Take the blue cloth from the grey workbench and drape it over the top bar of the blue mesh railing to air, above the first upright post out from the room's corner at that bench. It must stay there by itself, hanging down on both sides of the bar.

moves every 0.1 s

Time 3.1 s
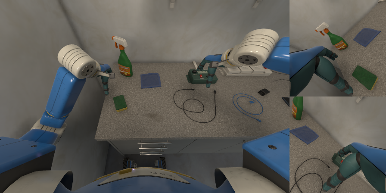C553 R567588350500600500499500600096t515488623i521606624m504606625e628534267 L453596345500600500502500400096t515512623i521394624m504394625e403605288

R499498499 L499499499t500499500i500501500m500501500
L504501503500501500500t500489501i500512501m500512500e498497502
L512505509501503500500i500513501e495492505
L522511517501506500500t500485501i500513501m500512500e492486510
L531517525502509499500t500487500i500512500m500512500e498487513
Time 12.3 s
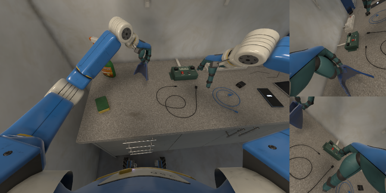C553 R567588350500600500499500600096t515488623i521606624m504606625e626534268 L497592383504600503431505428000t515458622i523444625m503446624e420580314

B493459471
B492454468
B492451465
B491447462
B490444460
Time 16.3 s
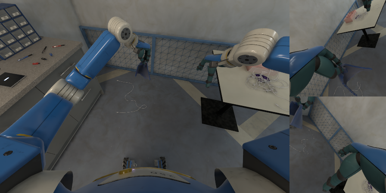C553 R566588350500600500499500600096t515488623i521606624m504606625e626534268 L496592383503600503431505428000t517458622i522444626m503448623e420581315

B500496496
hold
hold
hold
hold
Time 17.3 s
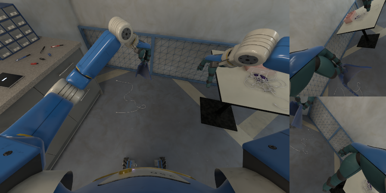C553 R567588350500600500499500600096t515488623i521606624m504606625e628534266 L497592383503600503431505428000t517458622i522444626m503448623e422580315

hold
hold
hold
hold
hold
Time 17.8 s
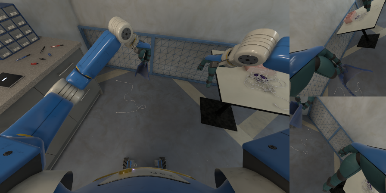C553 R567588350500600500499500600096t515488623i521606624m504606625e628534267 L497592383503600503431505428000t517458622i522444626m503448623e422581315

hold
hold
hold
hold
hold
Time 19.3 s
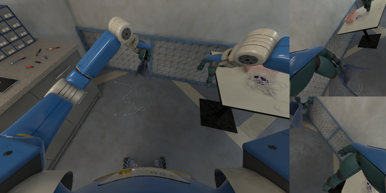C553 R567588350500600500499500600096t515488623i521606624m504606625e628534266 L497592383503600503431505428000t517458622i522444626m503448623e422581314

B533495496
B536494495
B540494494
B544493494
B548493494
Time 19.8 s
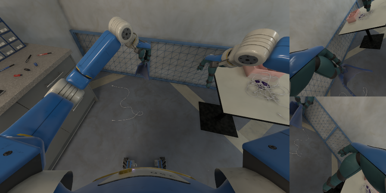C553 R567588350500600500499500600096t515488623i521606624m504606625e628534265 L497592383503600503431505428000t517458622i522444626m503449623e422581313

B551492493
B554492492
B557491492
B561491492
B562490491
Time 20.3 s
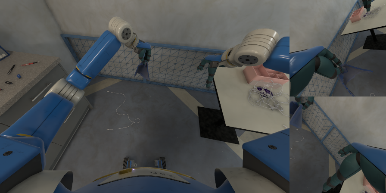C553 R567588350500600500499500600096t515488623i521606624m504606625e627534264 L497592383503600503431505428000t517458622i522444626m503449623e422580312

B565490491
B567489491
B570489491
B570489490
B572489490
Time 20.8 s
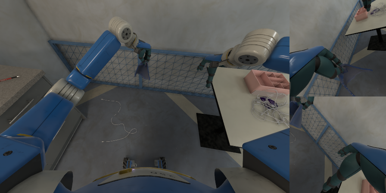C553 R567588350500600500499500600096t515488623i521606624m504606625e627534263 L497592383503600503431505428000t517458622i522444626m503449623e421580311

B574489490
B575488490
B575488489
B575488489
B576488490
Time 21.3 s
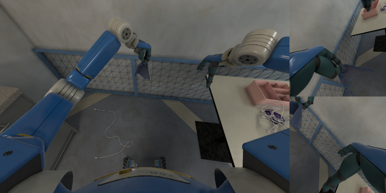C553 R567588350500600500499500600096t515488623i521606624m504606625e627534263 L497592383503600503431505428000t517458623i522444626m503449623e421580310

B576488490
B576488489
B576488489
B574489490
B573489490
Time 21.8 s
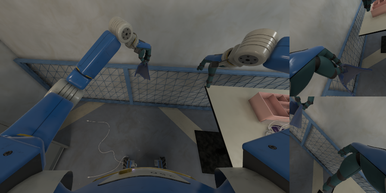C553 R567588349500600500499500600096t515488623i521606624m504606625e627534263 L497592383503600503431505428000t517458622i522444626m503449623e421580310

B571489490
B569489491
B568489491
B566490491
Lm502508496 B564490491
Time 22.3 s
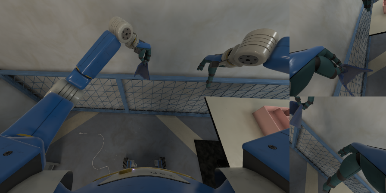C553 R567588349500600500499500600096t515488623i521606624m504606625e627534263 L497592383503600503431505428000t517458623i522444626m503449623e421580311

B562491491
B559491492
B556491492
B553492493
B549493493
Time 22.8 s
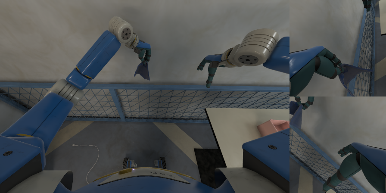C553 R567588349500600500499500600096t515488623i521606624m504606625e627534264 L497592383503600503431505428000t518458623i522444626m504449624e421580312

B545493494
B541493494
B538494495
B535495495
B530496496
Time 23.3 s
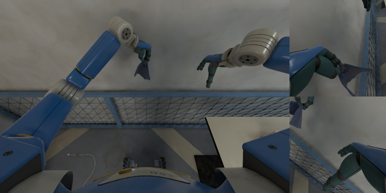C553 R567588349500600500499500600096t515488623i521606624m504606625e628534266 L497592383503600503431505428000t518458623i522444626m504449624e422580315

B526496497
B522497497
B517497497
B513498498
B508499499
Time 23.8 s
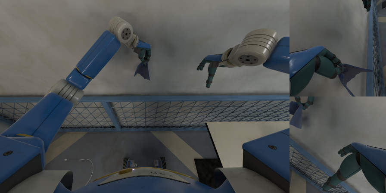C553 R567588349500600500499500600096t515488623i521606624m504606625e628534266 L497592383503600503431505428000t518458623i522444626m504449624e422580314

B504500500
hold
hold
hold
hold
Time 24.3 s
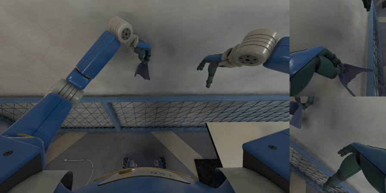C553 R567588350500600500499500600096t515488623i521606624m504606625e628534267 L497592383503600503431505428000t518458623i522444626m504449624e422581315

hold
hold
hold
hold
hold
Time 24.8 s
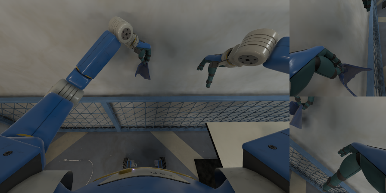C553 R567588350500600500499500600096t515488623i521606624m504606625e628534267 L497592383503600503431505428000t518458623i522444626m504449624e422581315

hold
hold
hold
hold
hold
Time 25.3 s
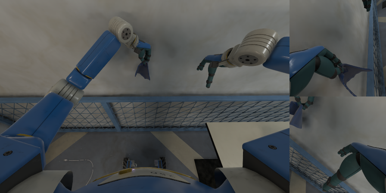C553 R567588350500600500499500600096t515488623i521606624m504606625e628534267 L497592383503600503431505428000t518458623i522444626m504449624e422581315

L488501497502499499500
L477505495504497498500
L462510493506494496500
L451513492507493495500
L444515491508492495500
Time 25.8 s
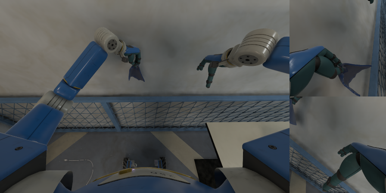C553 R567588350500600500499500600096t515488623i521606624m504606625e628534266 L481596381508599513438515423000t517458623i522444626m504449624e410588307

L443516490509492495500
L443517490510492494500
L444517491509492494500
L444516491509492495500t503469483
L444516491509492495500
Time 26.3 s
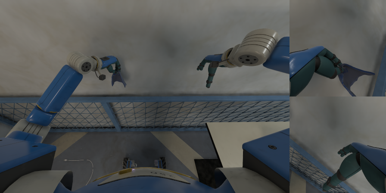C553 R567588350500600500499500600096t515488623i521606624m504606625e628534267 L453605378514594530451533419000t517458622i523444626m504448624e392599283

L444517491509491495500
L444517491509491494500m501509495
L444517491510492494500
L445518492509492495500
L447523495509492496500
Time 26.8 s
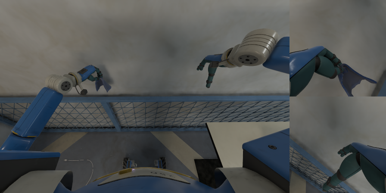C553 R567588350500600500499500600096t515488623i521606624m504606625e628534267 L425614375518586547467550420000t517458622i523443626m505448624e383603259

L453529500508493496500
L465538510505495497500
L479543518502497498500e505504508
L490542521
L496537520
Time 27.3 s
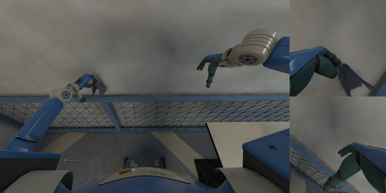C553 R567588350500600500499500600096t515488623i521606624m504606625e628534267 L412634382518583553474556421000t517457622i523443626m505447624e383604255

L499533517
L500533513
L500531508
L500528505
L500527502
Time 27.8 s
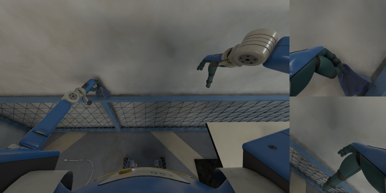C553 R567588350500600500499500600096t515488623i521606624m504606625e628534267 L412649387518583553474556421000t517457622i523443626m505447624e387606263

L500527499
L500528497
L501527496
L501523495
L500518494
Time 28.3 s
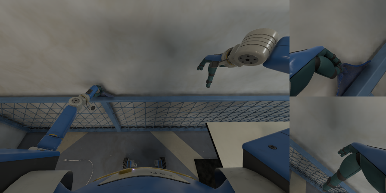C553 R567588350500600500499500600096t515488623i521606624m504606625e628534267 L412664386518583553474556421000t517457622i523443626m505447624e398615263

L500509495
L500503497
hold
hold
hold
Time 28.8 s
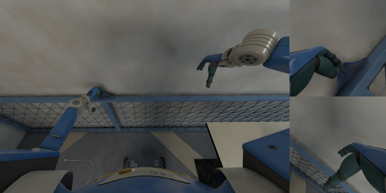C553 R567588350500600500499500600096t515488623i521606624m504606625e628534267 L412666385518583553474556421000t517457622i523443626m505447624e400617263

hold
hold
L500497500
hold
hold
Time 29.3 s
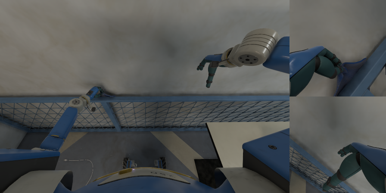C553 R567588350500600500499500600096t515488623i521606624m504606625e628534267 L412665385518583553474556421000t517457622i523443626m505447624e400617263

L500498499
hold
hold
L500503495
L499507491501500500500
L498510487
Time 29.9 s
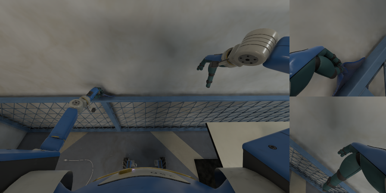C553 R567588350500600500499500600096t515488623i521606624m504606625e628534267 L412667384518583553474556422000t517457622i523443626m505447624e401618262

L498509486
L499507485
L499506484
L499505484
L499504484
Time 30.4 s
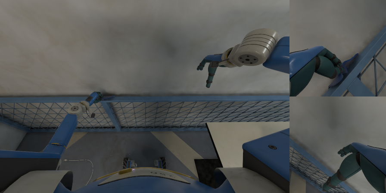C553 R567588350500600500499500600096t515488623i521606624m504606625e628534267 L411671377518582554474557422000t517457622i523443626m505447624e403620255

L499505486
L499507487
L499508491
L499508493
L500505497
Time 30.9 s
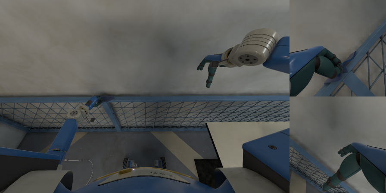C553 R567588350500600500499500600096t515488623i521606624m504606625e628534267 L411675372518582554474557422000t517457622i523443626m505447624e405622251

L500501498
hold
hold
hold
hold
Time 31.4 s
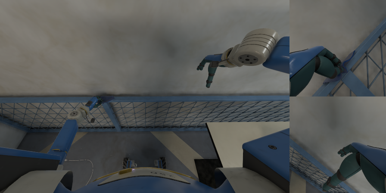C553 R567588350500600500499500600096t515488623i521606624m504606625e628534267 L411676371518582554474557422000t517457622i523443626m505447624e406622251

hold
hold
hold
hold
hold
L499503500
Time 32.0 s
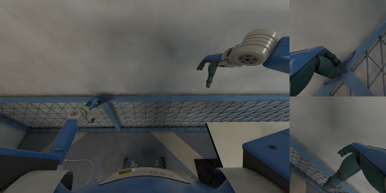C553 R567588350500600500499500600096t515488623i521606624m504606625e628534267 L411676371518582554474557422000t517457622i523443626m505447624e405622251

L498508501
L498510501
L499510501
L498509502
L499509502t503470484i496526487
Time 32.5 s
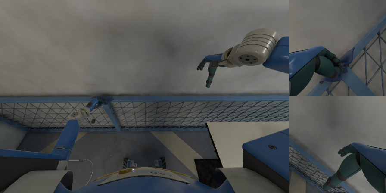C553 R567588350500600500499500600096t515488623i521606624m504606625e628534267 L410680372518582554474557422000t517458622i523444626m505448624e409624255

L498508499t501478490i497519491m500505497
L498508498t499496498i498506496m500497499
L498507498t498511502i498494499m499489501
L498506498i498496499m500491501
L498505498t498518502i498490500m500485502
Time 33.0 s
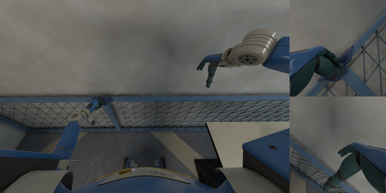C553 R567588350500600500499500600096t515488623i521606624m504606625e628534268 L409683371518582555474557422008t516464624i521440625m504443623e410624255

L498505498t499510501i500493500m500486503
L499505499t500509500i500492500m499481502
L499504499t500504500m499483503
L499503500t500506500i500494500m499480502
L499502500i500495500m499481502e496498501
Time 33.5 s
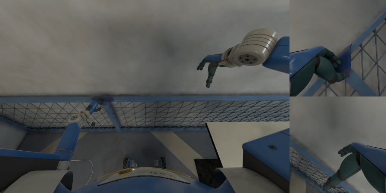C553 R567588350500600500499500600096t515488623i521606624m504606625e628534268 L408684369518582555474557422032t515477624i521429625m505431624e411625255

L499501496t500506500i500494500m499479501
L499500491t500505500i500495500m499479501
L498499486t500506500i500494500m499480501
L497496483499500500500t500506500i500494500m499485500
L493494480t500506500i500495500m499491500
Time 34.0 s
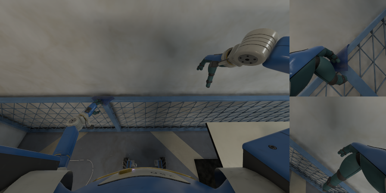C553 R567588350500600500499500600096t515488623i521606624m504606625e628534267 L408685363518582554474557422057t515485624i521421625m504405625e409625247

L490493476t501507500i500493500m500502500
L484490471i500495500m501509501
L479487467t500507500i500494500m501507500
L475485466e485491468
L477485467t500506500i500494500m500498500e486490471
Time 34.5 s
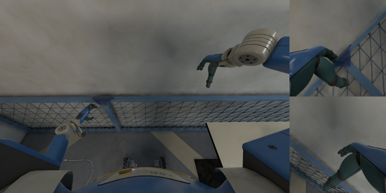C553 R567588350500600500499500600096t515488623i521606624m504606625e628534267 L399680349518583553474556421068t515494625i521412625m504410625e404622233

L481488474
L487491482
L493495490
Lt500501500
hold
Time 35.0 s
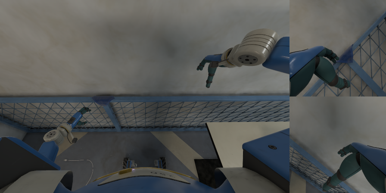C553 R567588350500600500499500600096t515488623i521606624m504606625e628534267 L393676341518583554474556422075t515498625i521408625m504408625e401620226

hold
hold
hold
hold
L500500499
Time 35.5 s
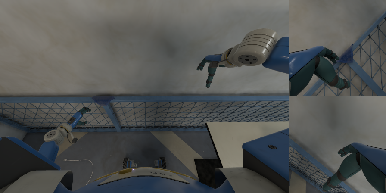C553 R567588350500600500499500600096t515488623i521606624m504606625e628534267 L393676341518583554474556422076t515499625i521408625m504408625e401620226

hold
hold
hold
hold
hold
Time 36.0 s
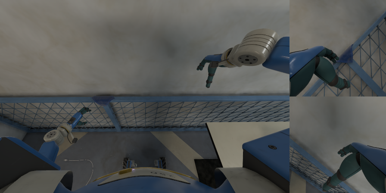C553 R567588350500600500499500600096t515488623i521606624m504606625e628534267 L393677341518583554474556422076t515499625i521408625m504408625e402620226

hold
hold
hold
hold
hold
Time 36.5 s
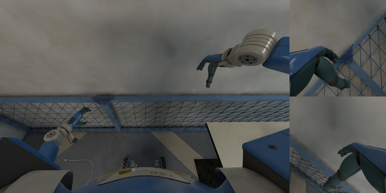C553 R567588350500600500499500600096t515488623i521606624m504606625e628534267 L393677341518583554474556422076t515499625i521408625m504408625e402620226

done
